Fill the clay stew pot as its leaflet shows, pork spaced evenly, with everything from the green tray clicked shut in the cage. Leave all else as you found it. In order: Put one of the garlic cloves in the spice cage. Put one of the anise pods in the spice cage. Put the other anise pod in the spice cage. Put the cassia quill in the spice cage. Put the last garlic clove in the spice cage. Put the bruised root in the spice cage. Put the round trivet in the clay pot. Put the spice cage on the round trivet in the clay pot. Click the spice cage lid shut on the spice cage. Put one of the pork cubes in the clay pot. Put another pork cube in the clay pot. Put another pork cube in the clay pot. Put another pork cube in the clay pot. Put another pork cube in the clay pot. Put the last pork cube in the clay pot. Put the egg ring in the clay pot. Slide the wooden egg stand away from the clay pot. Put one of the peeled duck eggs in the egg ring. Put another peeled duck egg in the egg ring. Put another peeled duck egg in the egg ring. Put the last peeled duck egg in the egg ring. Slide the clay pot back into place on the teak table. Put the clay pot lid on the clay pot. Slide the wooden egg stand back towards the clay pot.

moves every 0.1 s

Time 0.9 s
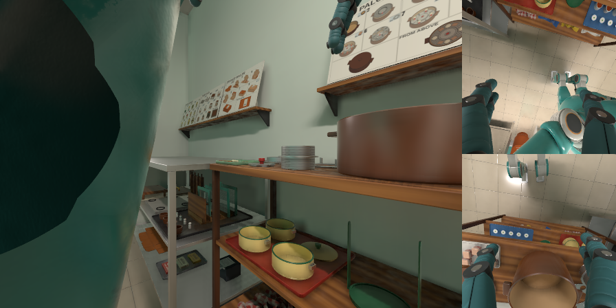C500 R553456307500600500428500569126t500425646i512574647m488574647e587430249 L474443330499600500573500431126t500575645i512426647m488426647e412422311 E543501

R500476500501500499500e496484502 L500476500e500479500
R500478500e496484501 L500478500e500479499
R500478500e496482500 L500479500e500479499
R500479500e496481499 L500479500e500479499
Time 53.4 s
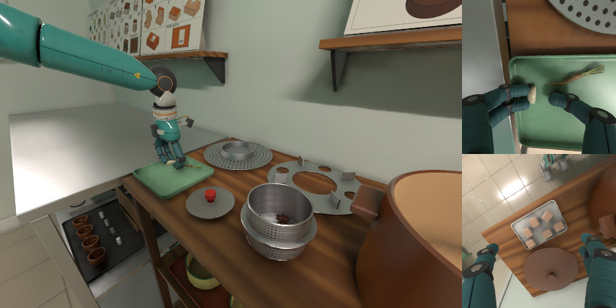C525 R616516210500600500463500593126t500425646i512574647m488574647e599448138 L454566373494600506569509428026t500522630i512479630m488479630e404482325 E542525

L500502500
hold
hold
Lt500494499i500504500m500504500
Lt500493499i500505500
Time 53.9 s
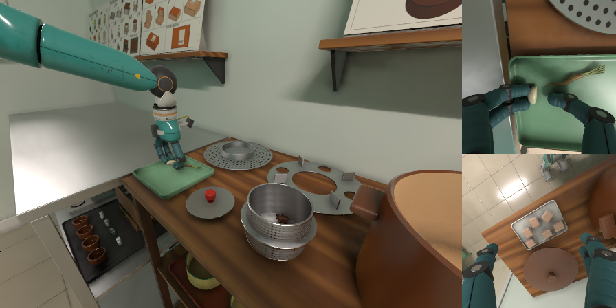C525 R616516210500600500463500593126t500425646i512574647m488574647e599448138 L454567373494600506569509428021t500519629i512480630m488481630e404482325 E542525

Lt500494500i500505500m500504501
L500500500i500505500m500504501
Li500505500m500504500
Lt500498500i500505500m500505500
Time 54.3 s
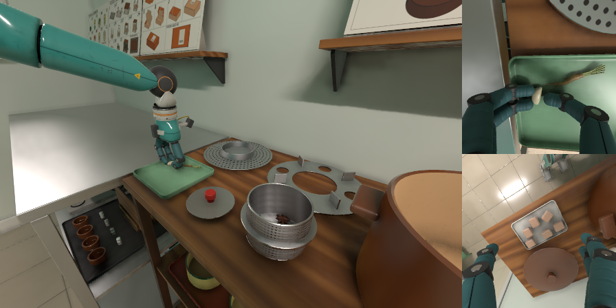C525 R616516210500600500463500593126t500425646i512574647m488574647e599448138 L454567373494600506569509428012t500515630i512486631m488485631e404482325 E542525

Lt500497500i500505500m500505500
Lt500496500i500505500m500505500
L500501500t500496500i500505500m500505500
Lt500501500i500501500m500501500
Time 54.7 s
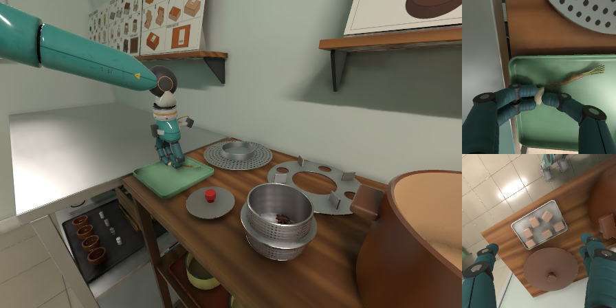C525 R616516210500600500463500593126t500425646i512574647m488574647e599448138 L454566373494600506569509428006t500512630i512490632m488489631e404482325 E542525

Lt500499498i500502498m500502498
Lt500498498
Lt500497498
Lt500496498i500503498m500503499
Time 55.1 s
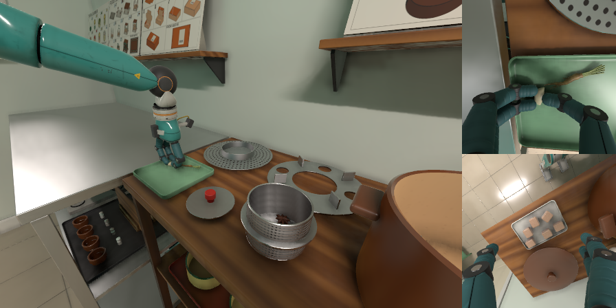C525 R616516210500600500463500593126t500425646i512574647m488574647e599448138 L454567373494600506569509428006t500513629i512490631m488489630e404482325 E542525

hold
Lt500497499i500503499
hold
L500500500
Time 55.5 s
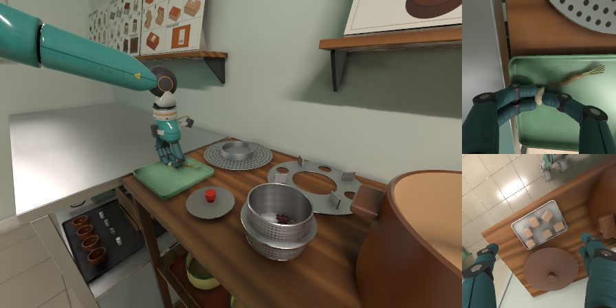C525 R616516210500600500463500593126t500425646i512574647m488574647e599448138 L454567373494600506569509428006t500513629i512490631m488489631e404482325 E542525

L500495500
L500489499
L505484495
L512483488
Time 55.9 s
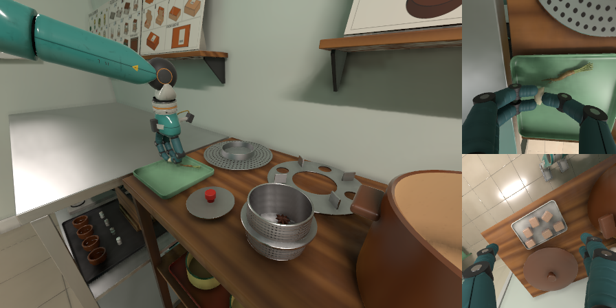C525 R616516210500600500463500593126t500425646i512574647m488574647e599448138 L456562371494600506569509428005t500512629i512490631m488489631e403480325 E542525

L524481477
L534478467499500500500
L540476462498500499500
L540477461
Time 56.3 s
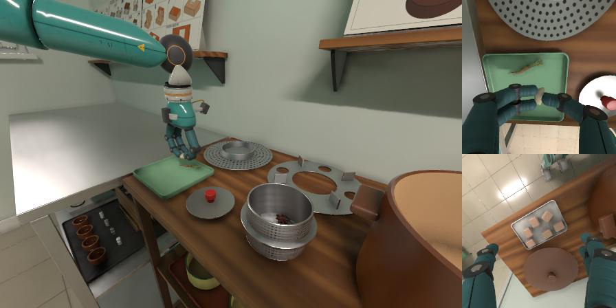C525 R616516210500600500463500593126t500425646i512574647m488574647e599448138 L471552357495600505569507428005t500512629i512490631m488489631e406477326 E542525

L539478462498501499500
L538480464
L538484464498500499500
L538490464498500499500
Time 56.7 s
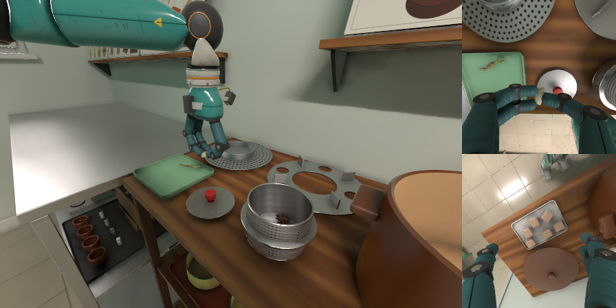C525 R616516210500600500463500593126t500425646i512574647m488574647e599448138 L487544341497600503568505427006t500512629i512490631m488489631e414480329 E542525

L539495462498500498500
L542499459
L543502458498500499500
L543504458498500499500
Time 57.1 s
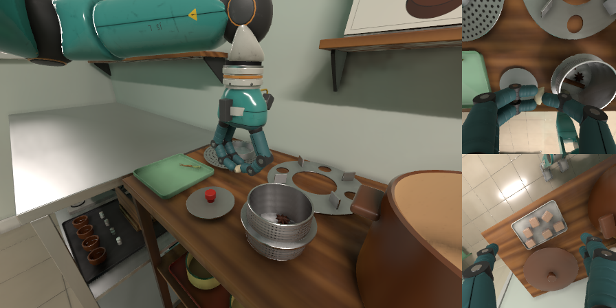C525 R616516210500600500463500593126t500425646i512574647m488574647e599448138 L505544323499600501569502427006t500513629i512490631m488489631e430487332 E542525

L537505463i500504498
L530505470499500499500
L522506479
L514509486
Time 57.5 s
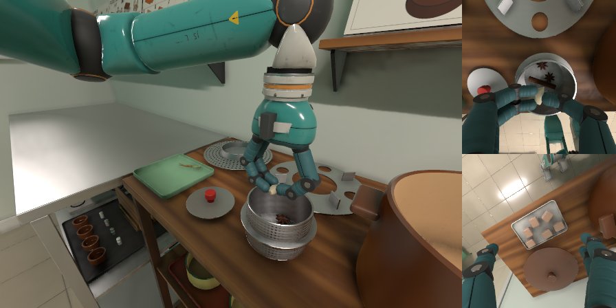C525 R616516210500600500463500593126t500425646i512574647m488574647e599448138 L517546311500600500569501427006t500513630i512490631m488489631e445492331 E542525

L507513493
L502516498
L500511500
hold
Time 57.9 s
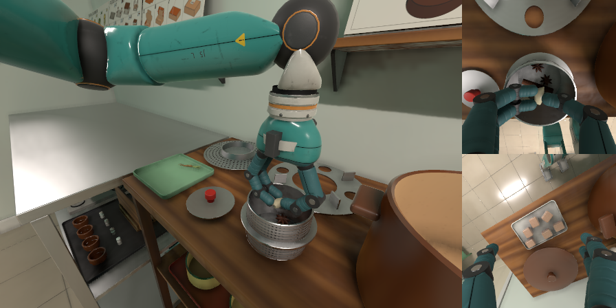C525 R616516210500600500463500593126t500425646i512574647m488574647e599448138 L518551310500600500569500427006t500513630i512490631m488489631e447496330 E542525

hold
Lt500498499i500503498m500502499
Lt500499500i500501500m500501500
Lt500501500i500499500m500499500
Lt500502500i500498500m500498500
Lt500504500i500496500m500496500
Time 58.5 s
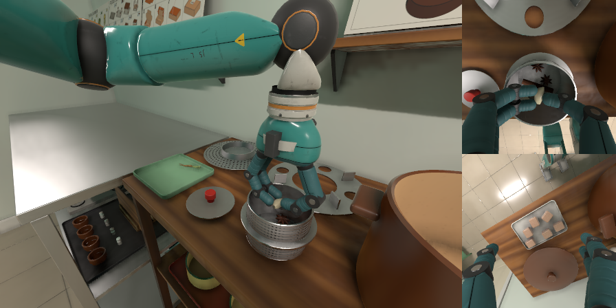C525 R616516210500600500463500593126t500425646i512574647m488574647e599448138 L518551310500600500569500427007t500514630i512489631m488488631e447496330 E542525

Lt500505500i500494500m500495500
Lt500503500
hold
hold
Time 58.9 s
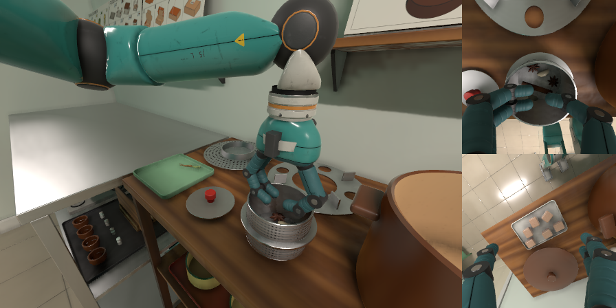C525 R616516210500600500463500593126t500425646i512574647m488574647e599448138 L518551310500600500569500427017t500518630i512484631m488484631e447496330 E542525

hold
L500498500t500502500i500498500m500498500
L500491501
L498484503
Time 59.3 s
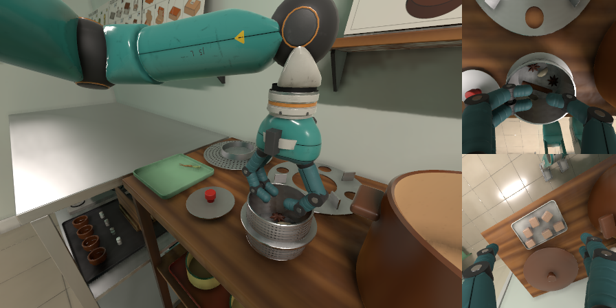C525 R616516210500600500463500593126t500425646i512574647m488574647e599448138 L518550310500600500569500427019t500519630i512482631m488482631e447495330 E542525

L490484512i500499499
L481488522500502500500
L469492535501510500500
L461494544501519500500
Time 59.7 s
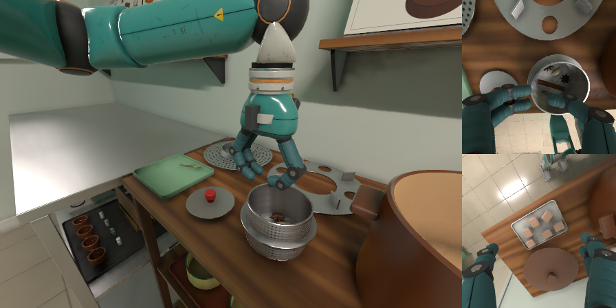C525 R616516210500600500463500593126t500425646i512574647m488574647e599448138 L511544320500600501564501423021t500520630i512482630m488482631e437489332 E542525

L457498548502525500500
L457503548503529499500
L457510546503531500500
L458515545503533500500
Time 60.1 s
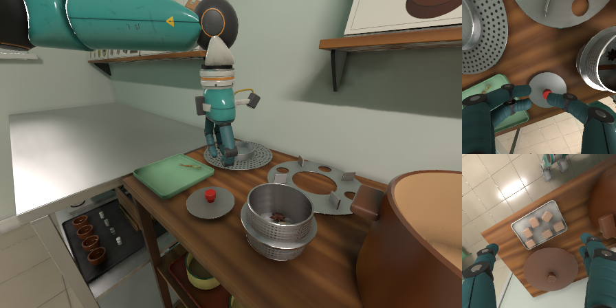C525 R616516210500600500463500593126t500425646i512574647m488574647e599448138 L492546341501600504528503404021t500520630i512481630m488482631e417481330 E542525

L458517546503533501500
L458516546504532501500
L460514545503528501500
L463511542503524501500
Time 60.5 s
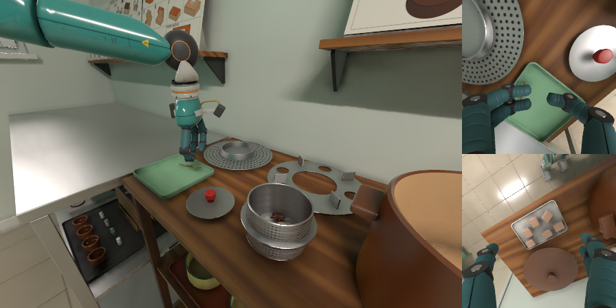C525 R616516210500600500463500593126t500425646i512574647m488574647e599448138 L474552360503600506482507402021t500520630i512481630m488482631e407477326 E542525

L471509533503518501500
L480506522502512500500
L490503512
hold
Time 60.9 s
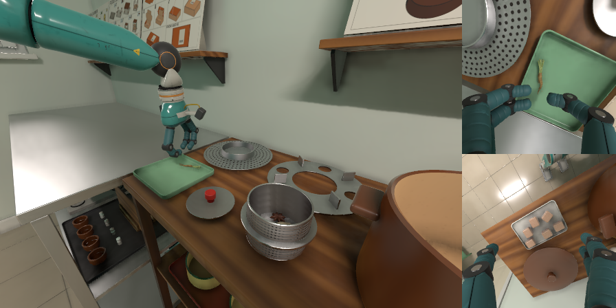C525 R616516210500600500463500593126t500425646i512574647m488574647e599448138 L464555371504600508464509407021t500520630i512481630m488482631e404476325 E542525

hold
L500500499
hold
hold
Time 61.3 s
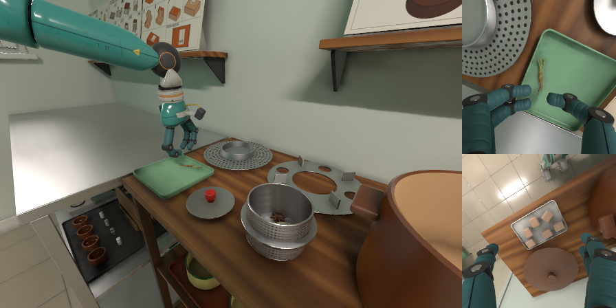C525 R616516210500600500463500593126t500425646i512574647m488574647e599448138 L464555371504600508464509407021t500520630i512481630m488482631e404476325 E542525

L504507498
L507515496500499501500
L508518495500498501500
L507517496500498500500
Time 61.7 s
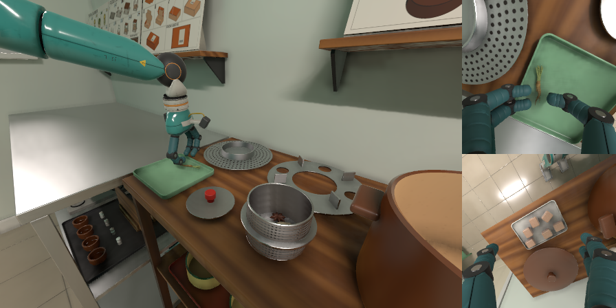C525 R616516210500600500463500593126t500425646i512574647m488574647e599448138 L467561369503600508466509406021t500520630i512481630m488482631e406479326 E542525

L504516498
L501514499
L499509497
L498505493
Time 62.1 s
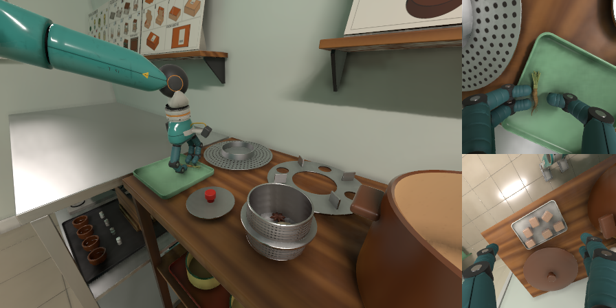C525 R616516210500600500463500593126t500425646i512574647m488574647e599448138 L467566368503600508466509406021t500520630i512481630m488482631e407483326 E542525

hold
L499500498
hold
hold
hold
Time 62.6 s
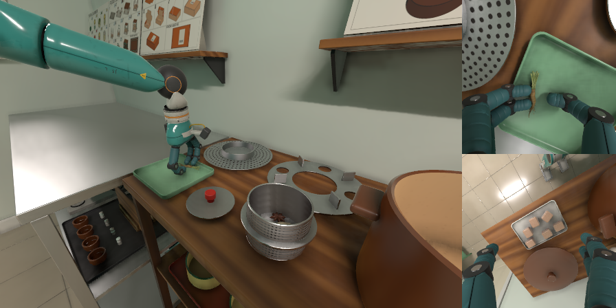C525 R616516210500600500463500593126t500425646i512574647m488574647e599448138 L467566367503600508466509406021t500520630i512481630m488482631e406482325 E542525

hold
hold
hold
L500499501
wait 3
L500501500
hold
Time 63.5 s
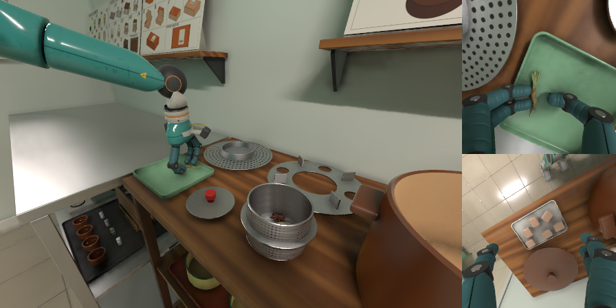C525 R616516210500600500463500593126t500425646i512574647m488574647e599448138 L467566367503600508466509406021t500520630i512481630m488482631e406482325 E542525

L500502500
hold
hold
L501501500
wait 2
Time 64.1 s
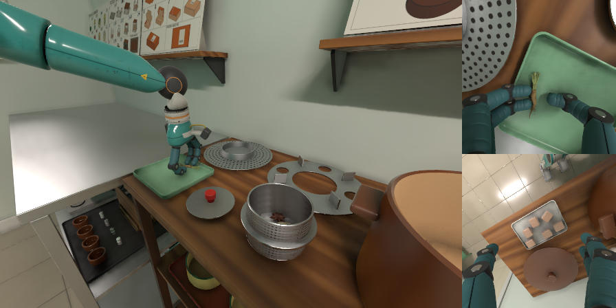C525 R616516210500600500463500593126t500425646i512574647m488574647e599448138 L467567367503600508466509406021t500519629i512481630m488482631e406483326 E542525

hold
hold
hold
L500501500
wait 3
Lt500495500i500505500m500506499
hold
L500501500
L500501500t500497500i500505500m500505500
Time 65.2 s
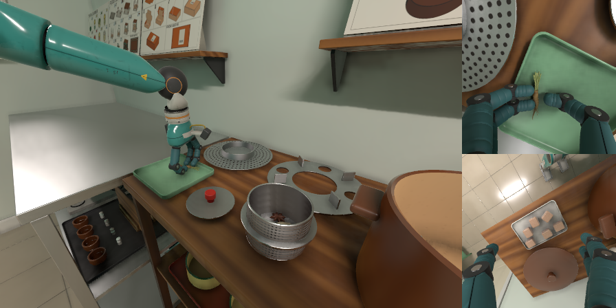C525 R616516210500600500463500593126t500425646i512574647m488574647e599448138 L467567367503600508466509406011t500515629i512485630m488487630e406483326 E542525

Lt500497500m500505500
Lt500497500i500505500m500505500
Lt500496500i500505500m500505500
Lt500496500i500505500m500505500
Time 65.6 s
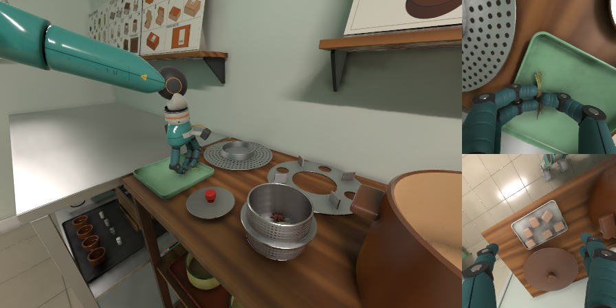C525 R616516210500600500463500593126t500425646i512574647m488574647e599448138 L467567367503600508466509406002t500511629i512491630m488493631e406483326 E542525

Lt500496500i500505500
Lt500500499i500500499m500501500
Lt500498498i500501498m500502498
hold
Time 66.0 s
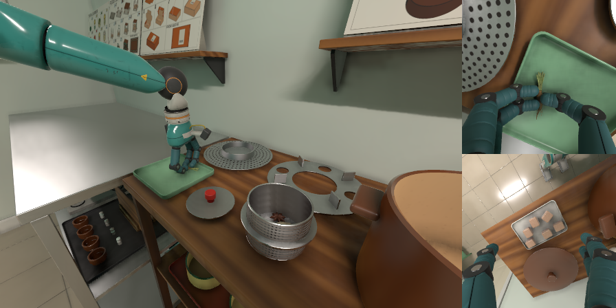C525 R616516210500600500463500593126t500425646i512574647m488574647e599448138 L467567367503600508466509406001t500511629i512492630m488494631e406483326 E542525

Lt500497498i500503499m500503498
hold
hold
L500494500
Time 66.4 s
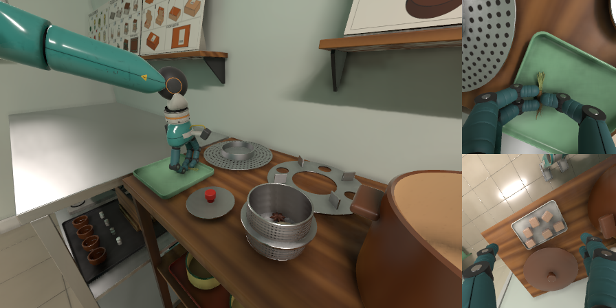C525 R616516210500600500463500593126t500425646i512574647m488574647e599448138 L467567367503600508466509406001t500511629i512492630m488494630e406483326 E542525

L501487499
L507483492
L515482483
L528480470498500501500
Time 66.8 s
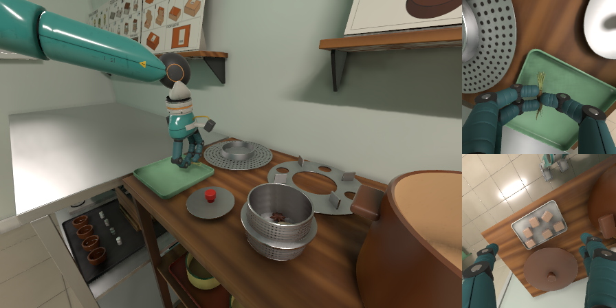C525 R616516210500600500463500593126t500425646i512574647m488574647e599448138 L472559362503600508466509406001t500511629i512492630m488494630e406480326 E542525

L538477460
L542477455498500501500
L543477454498500501500
L543477454497500501500
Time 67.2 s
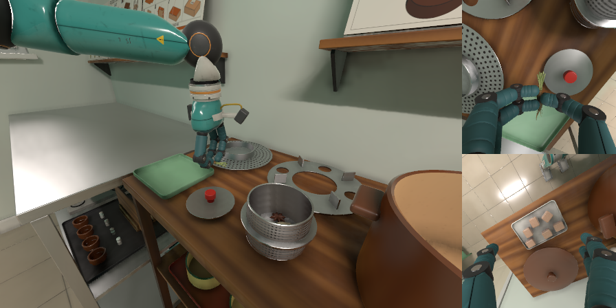C525 R616516210500600500463500593126t500425646i512574647m488574647e599448138 L490549343502600506466506406001t500511629i512492630m488494630e414481329 E542525

L543478455497500501500
L544484454497500501500
L544491453497500501500
L540498456
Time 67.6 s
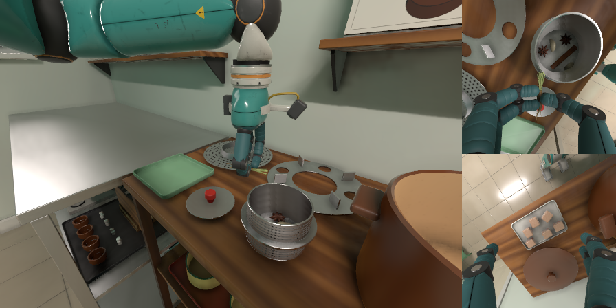C525 R616516210500600500463500593126t500425646i512574647m488574647e599448138 L507544325501600502467502406001t500511629i512492630m488494630e433486332 E542525

L534505460498500500500
L525509470
L516512481499500500500
L508515491
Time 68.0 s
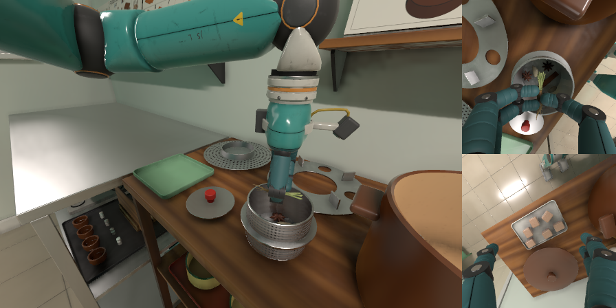C525 R616516210500600500463500593126t500425646i512574647m488574647e599448138 L519548311500600500467500406001t500511629i512492630m488494630e447491331 E542525

L502517497
L500512500
hold
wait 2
Lt500498499i500501499m500501499
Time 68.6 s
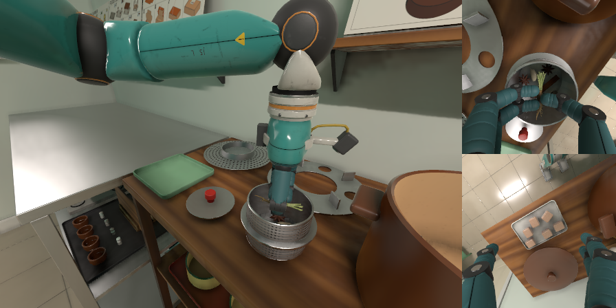C525 R616516210500600500463500593126t500425646i512574647m488574647e599448138 L519552311500600500467500406001t500511629i512492630m488494630e447494331 E542525

Lt500499500i500501500m500501500
Lt500502500i500498500m500498500
Lt500503500i500497500m500497500
Lt500505500i500495500m500495500
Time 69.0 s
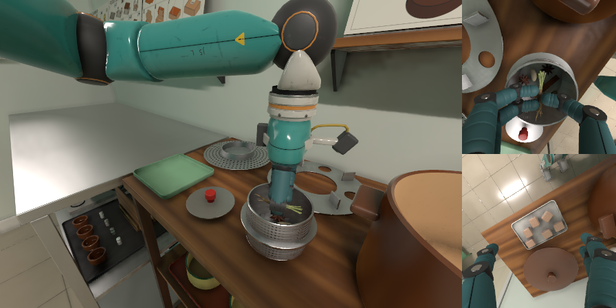C525 R616516210500600500463500593126t500425646i512574647m488574647e599448138 L519552311500600500467500406004t500512629i512491630m488492630e447494331 E542525

Li500494500m500492500
Lt500503500
hold
hold
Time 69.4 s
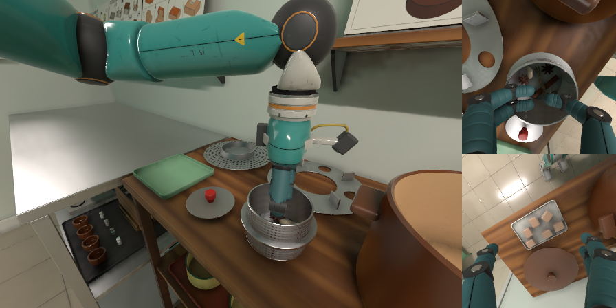C525 R616516210500600500463500593126t500425646i512574647m488574647e599448138 L519552311500600500467500406014t500516629i512485631m488485630e447494331 E542525

hold
L500493501t500508500i500492500m500493500
L499481501t500515501i500484500m500484500
L497472510t500518505i500477510m500477510
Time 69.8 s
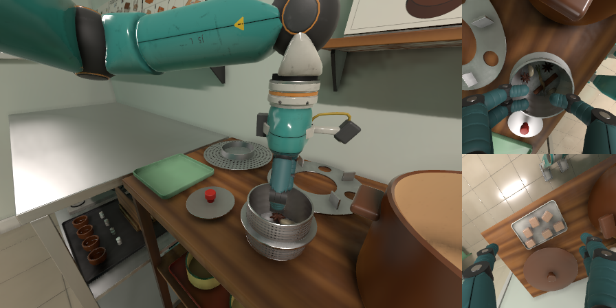C525 R616516210500600500463500593126t500425646i512574647m488574647e599448138 L518546311500600500466500406035t500527630i512475631m488475631e447492331 E542525

L494470525500499500500t500520514i500474516m500474516
L492477540500493500500t500524514i500473513m500473513
L490487553501483500500t500529509i500478506m500478506
L489496561501473499500t500529503i500474501m500475501
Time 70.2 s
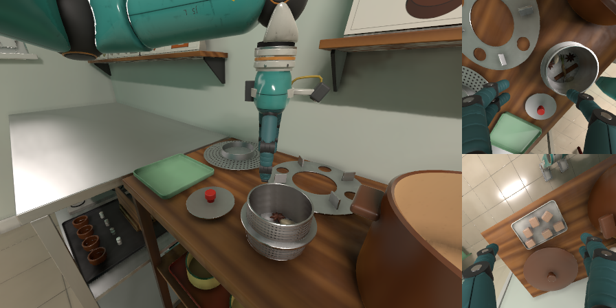C525 R616516210500600500463500593126t500425646i512574647m488574647e599448138 L515538330500600501483501401099t500558646i512442647m488442647e441485333 E542525

L489504563501467498500t500518501i500482500m500482500
L490508563501463498500t500512500i500488500m500488500
L490510563502461498500t500505500m500496500
L491512562502461497500i500499500
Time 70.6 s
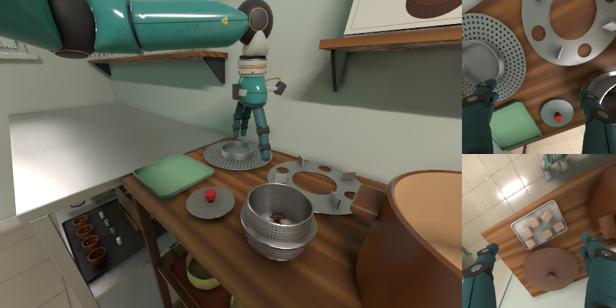C525 R616516210500600500463500593126t500425646i512574647m488574647e599448138 L510542358502600503538502408126t500575646i512425647m488426647e438484333 E542525

L491512562502461497500
L492510562501463497500
L493507560501467497500
L495505550501475497500
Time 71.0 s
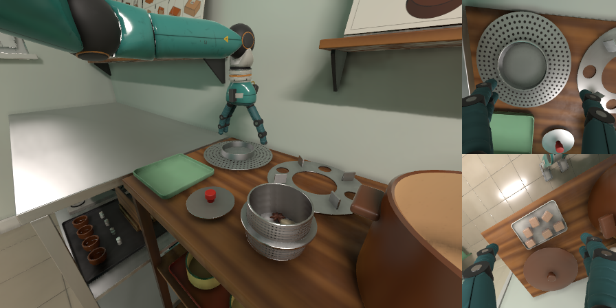C525 R616516210500600500463500593126t500425646i512574647m488574647e599448138 L506546384504600505579500439126t500575646i512426647m488426647e446485333 E542525

L497503537502483498500
L499502523502490499500
hold
L501500502
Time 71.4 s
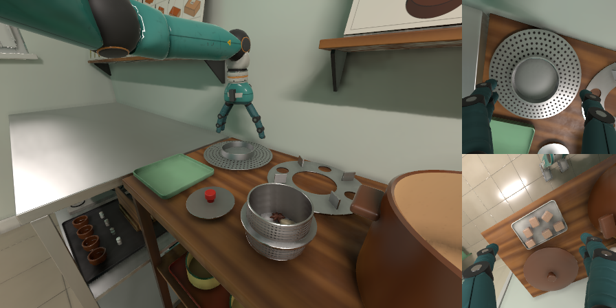C525 R616516210500600500463500593126t500425646i512574647m488574647e599448138 L506546392504600507586500449126t500575646i512426647m488426647e454484332 E542525

hold
hold
hold
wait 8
L496511502
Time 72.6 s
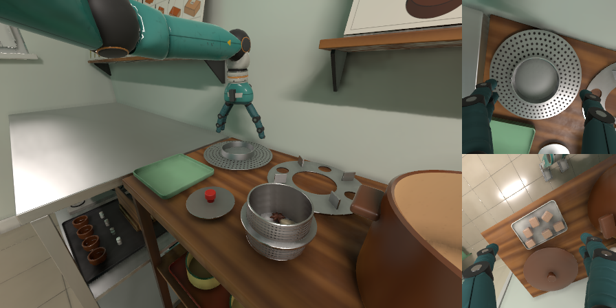C525 R616516210500600500463500593126t500425646i512574647m488574647e599448138 L506546392504600508586500449126t500575646i512426647m488426647e454484332 E542525

L493523504
L495529504
L500527502
L501523501
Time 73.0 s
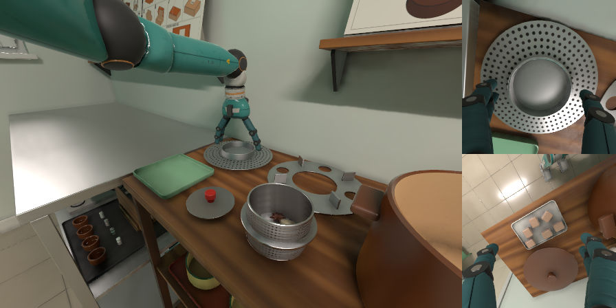C525 R616516210500600500463500593126t500425646i512574647m488574647e599448138 L504558393504600507586500449126t500575646i512426647m488426647e456488331 E542525

L501517501
L501508501
L500503500
hold
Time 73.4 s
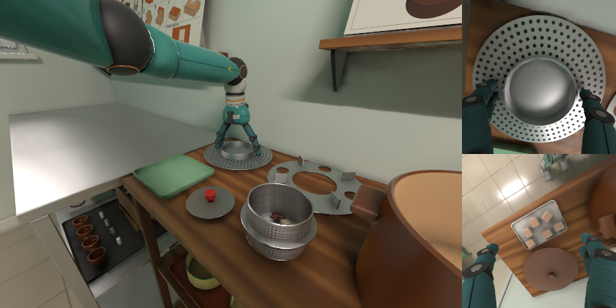C525 R616516210500600500463500593126t500425646i512574647m488574647e599448138 L504562394504600508586500449126t500575646i512426647m488426647e458490330 E542525

Lt500496500i500504500m500505500
Lt500495500i500505500
Lt500496500i500505500m500505500
Lt500496500i500504500m500504500
Li500504500m500504500
Lt500497500i500504500m500504500
Lt500497500i500504500m500504500
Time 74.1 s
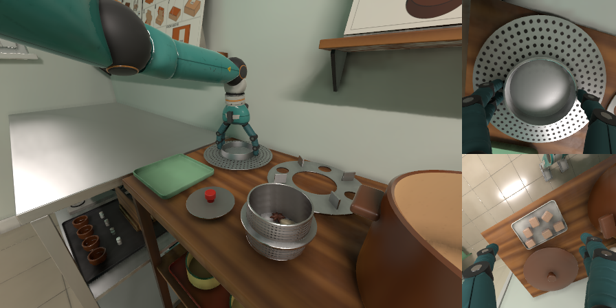C525 R616516210500600500463500593126t500425646i512574647m488574647e599448138 L504561394504600508586500449113t500567646i512437647m488437647e458490330 E542525

Lt500502500i500504500m500504500
Li500504500m500504500
L500500500i500504500m500504500
Li500504500m500504500
Li500504500m500504500
Lt500495500i500501500m500501500
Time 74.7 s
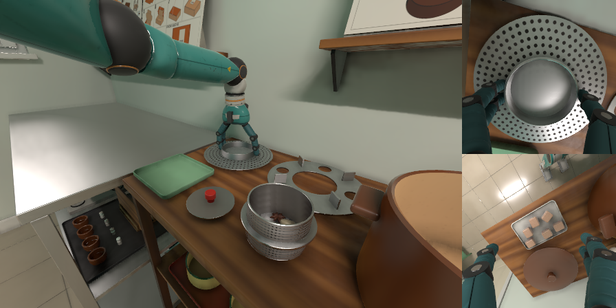C525 R616516210500600500463500593126t500425646i512574647m488574647e599448138 L504562394504600508586500449111t500570646i512442647m488442647e458490330 E542525

Lt500488502i500505501m500505501
Lt500482502i500510501m500510501
Lt500481503i500514502m500514502
Lt500482502i500517501m500517501
Lt500481502
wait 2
E498499
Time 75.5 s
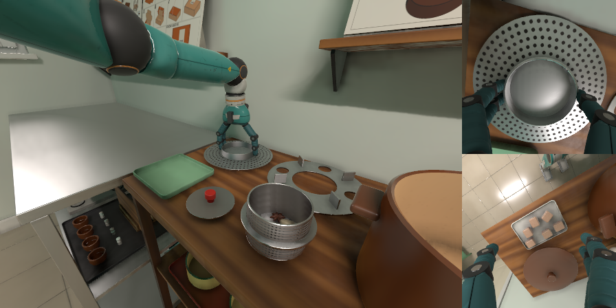C525 R616516210500600500463500593126t500425646i512574647m488574647e599448138 L504562394504600508586501449106t500566646i512442647m488442647e458490330 E542525

E483499
E455497
E421496
E390494
